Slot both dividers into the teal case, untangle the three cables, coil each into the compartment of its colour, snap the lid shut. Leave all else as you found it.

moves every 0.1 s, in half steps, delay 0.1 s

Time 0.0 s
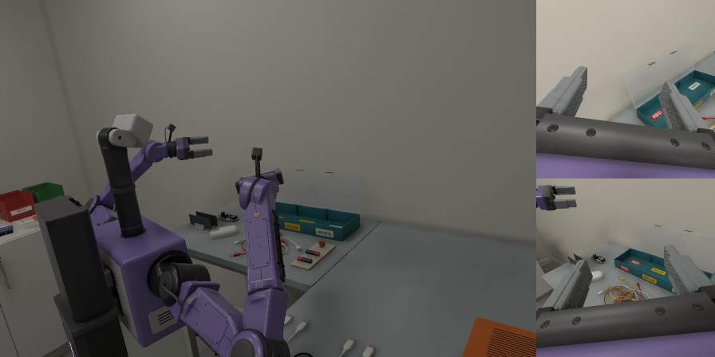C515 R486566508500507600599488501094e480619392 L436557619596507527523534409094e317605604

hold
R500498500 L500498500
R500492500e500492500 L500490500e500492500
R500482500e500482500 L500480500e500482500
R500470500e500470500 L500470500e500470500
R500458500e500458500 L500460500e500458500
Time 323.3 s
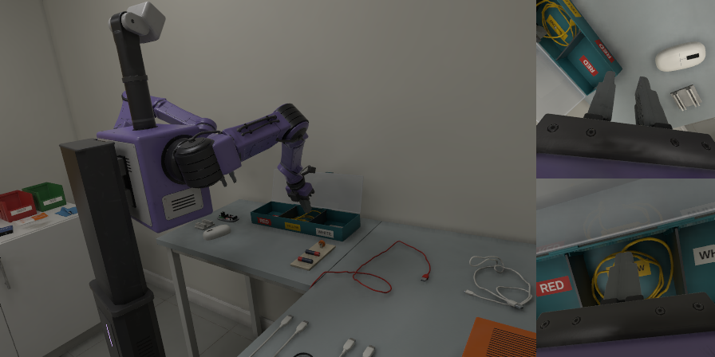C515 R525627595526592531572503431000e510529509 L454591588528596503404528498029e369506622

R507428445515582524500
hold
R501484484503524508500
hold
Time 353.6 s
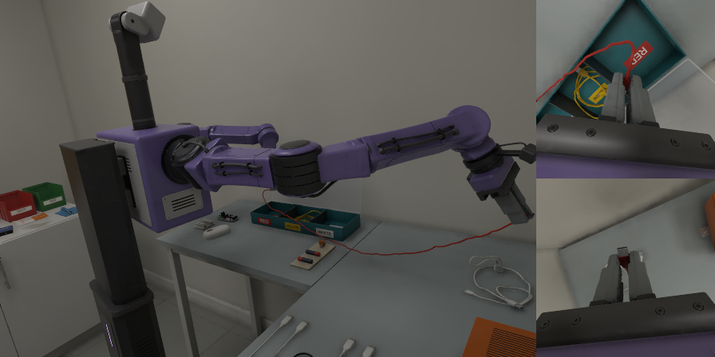C515 R618581424549586490431532435014e508539415 L494607607500600500511500599010e411544623

R497542510 L502550503500494500500
R495562514 L504582505500490500500
R495570516 L505598506500490500500
R493572515500498500500 L504598505500492500500
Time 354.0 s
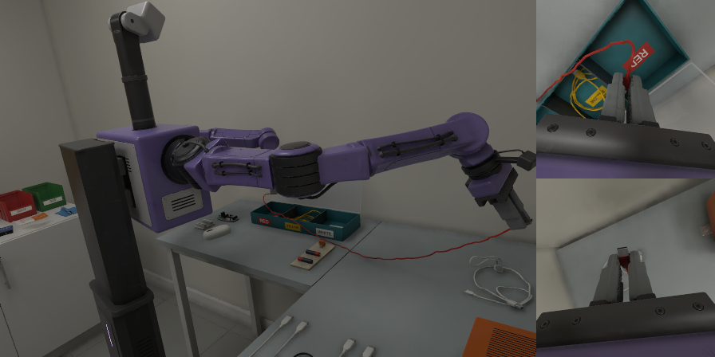C515 R618585425549586490431532435014e508540415 L494613607500600500508500600010e412547622

R493566515 L501590504500494500500
R494548509 L497580502500496500500
L496576501
L497572502500498500500
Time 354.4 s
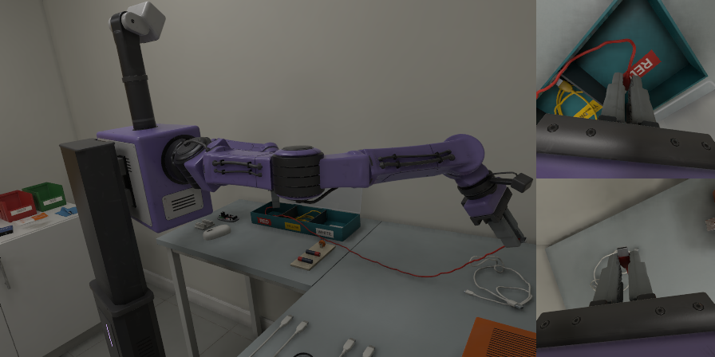C515 R617596427549586490431532435014e508541414 L494627608500600500504500600010e413555620

L498566501
L498548501500498500500
hold
R500500500
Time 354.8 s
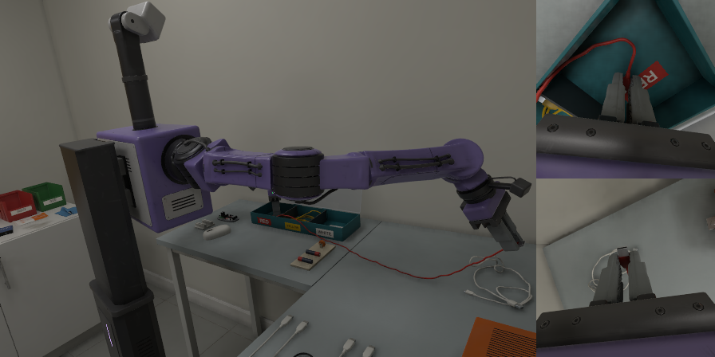C515 R617597427549586491431532435014e508541414 L494638608499600500503500600010e414560618

hold
hold
R493502510 L498504501500546500500
R485504521501500502500 L497506502500594500500
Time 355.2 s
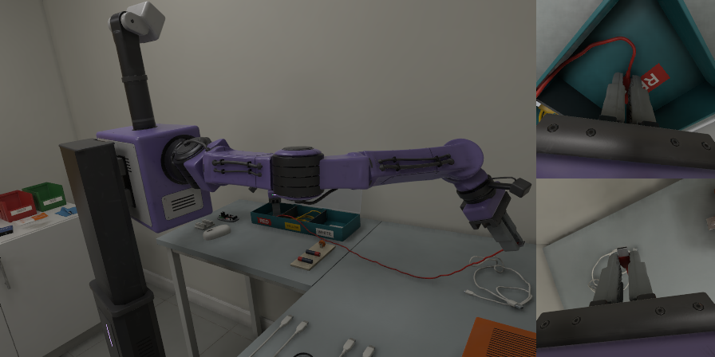C515 R617597427549586491431532435014e508541414 L494639608500600500503500600010e414560618

R478506528 L495506504500634500500
R475506533 L491506504500652500500
R475506533501498502500 L490506503500658500500
R473506534 L487506502500660500500
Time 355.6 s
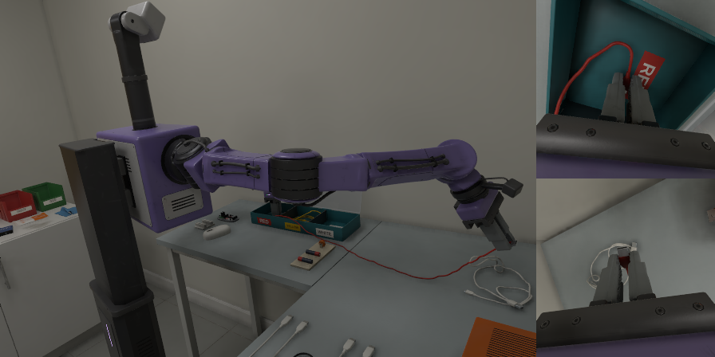C515 R614598430549587491431532435014e507542413 L494639609500600500556500583010e415558619

R473506534501498504500 L484504499501660502500
R473506534 L482504496501660502500
R475506533 L479504491501660502500
R475506533 L479504491501662502500
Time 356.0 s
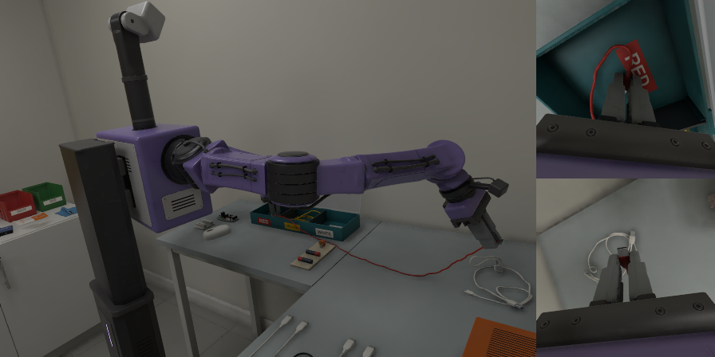C515 R610599435548587492431531434014e505543412 L492639608501600500599499513010e414555620

R475506533501498502500 L481504494500662500500
R475506533 L488504501500662500500
R475506533 L495504506500660500500
R476506532501500502500 L501504512501660502500
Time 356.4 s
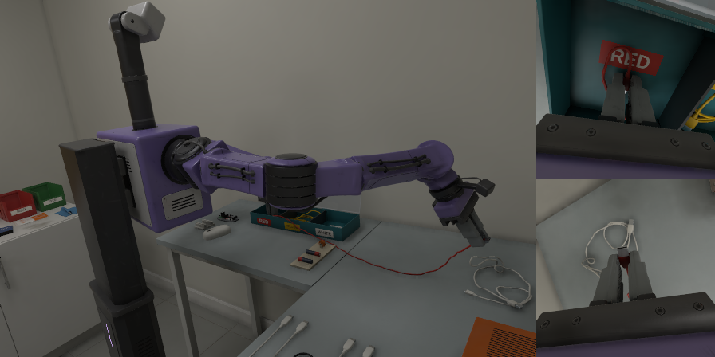C515 R606600441547588492431531434014e504544411 L490639607501600500575500434010e413551621

R482504526 L506504515501660502500
L509502516500652500500
R496502508 L508502511500612500500
L506502508500566500500
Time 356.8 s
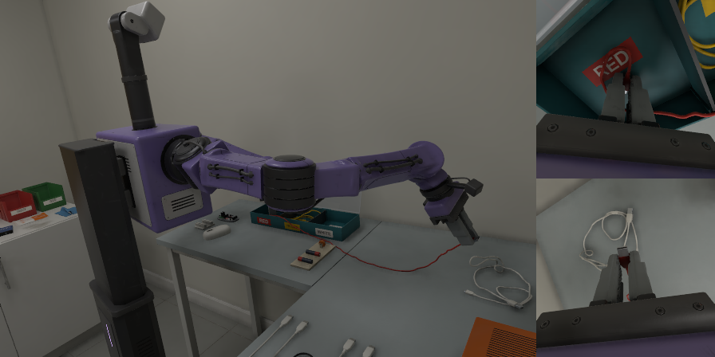C515 R603601445547588493431531434014e503544410 L490639609500600500500500400010e415549620

hold
hold
hold
hold
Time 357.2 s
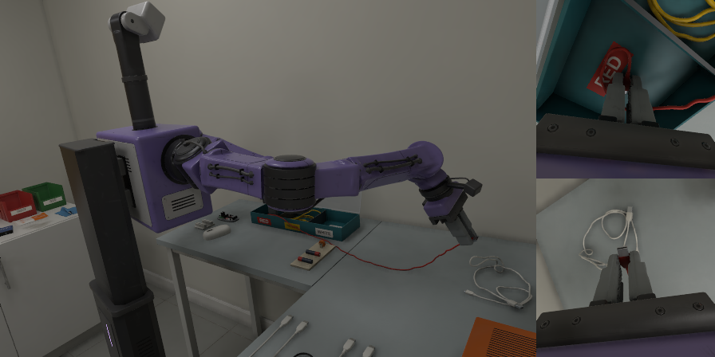C515 R603601445547588493431531434014e503544410 L491639610500600500472500404010e416548620

R484504522501498502500 L501502502500546500514
R467508544502496503500 L504500502500590500532
R453510561504496505500 L504500502500628500500
R447512570504496505500 L504498502499644498516
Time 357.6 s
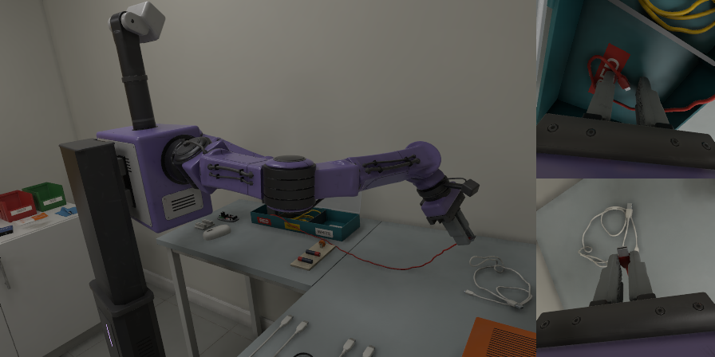C515 R601601447546588494432531434014e503544410 L491640610500600500455500411042e416548620

R446512572502496506500 L502498503499650498500
R444512573502494506500 L501500502500652500510
R444512573504494505500 L501500502500652500500
R444512573504494505500 L501500502500652500505
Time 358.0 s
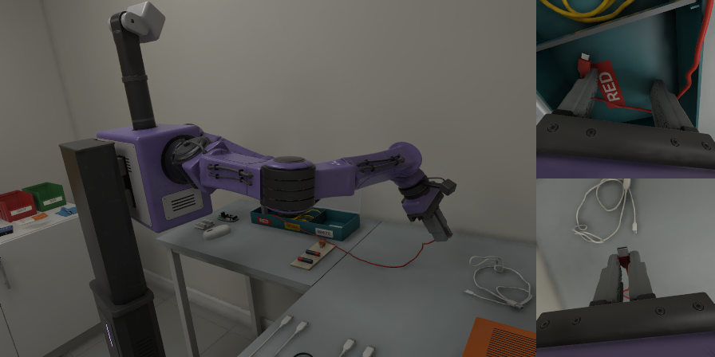C515 R593603458544590496432530433014e503544410 L491639610500600500405500468068e417546619

R446514572504496505500 L501500502500652500500
R448512568504496505500 L501500502500652500500
R460510551 L500500500500652500500
R477506529502498503500 L500500500500646500500
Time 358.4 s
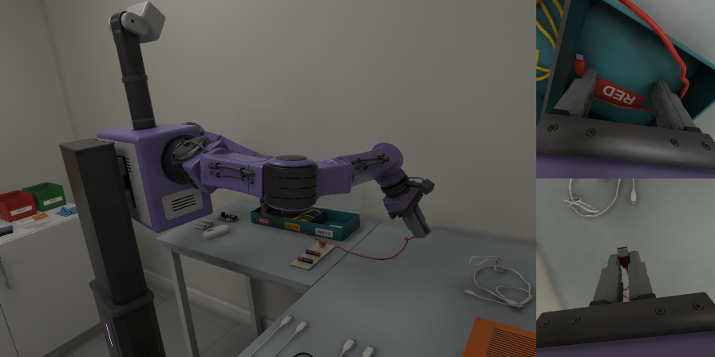C515 R585605469542591498433530432014e504544411 L492639610500600500411500546073e418545619

L500500500502608499500
L500500500500564500500
hold
hold
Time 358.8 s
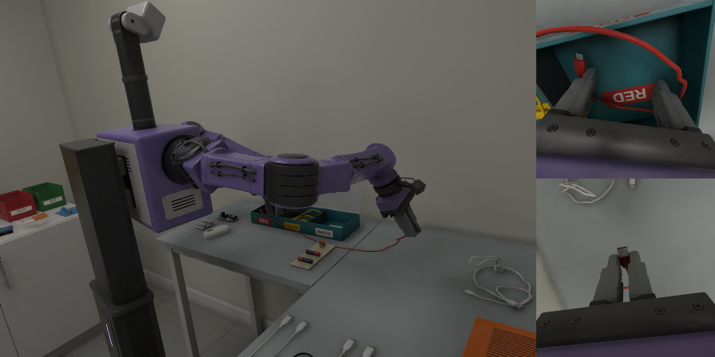C515 R582606473541591499434529431014e505544411 L492640610500600500457500590073e418544618

hold
hold
hold
hold
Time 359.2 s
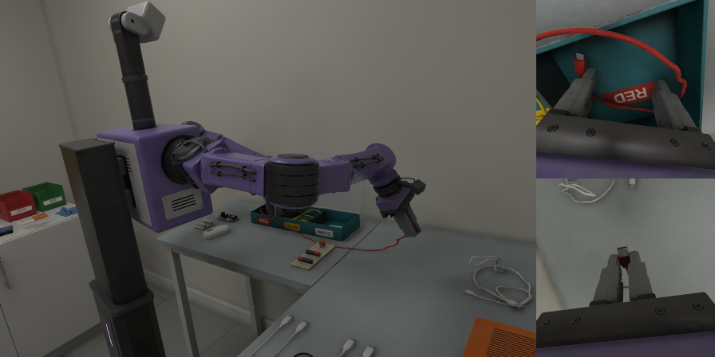C515 R582606473541591500434529431014e505544411 L492640610500600500460500592073e419544618

L499498498502480499474
L497494500502460499460
L497492500502434499460
L497488500500414500476
L499474498500396500500
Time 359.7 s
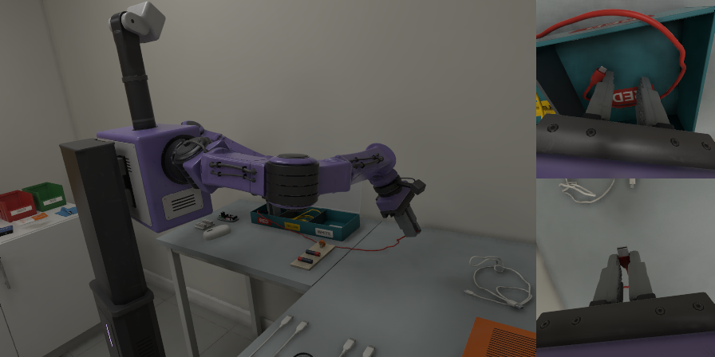C515 R582606473541591500434529431014e505544411 L491639610500600500446500584031e418544618

L500456500500382500484
L500436500500372500500
L499428498500364500500
L496434495499356498500
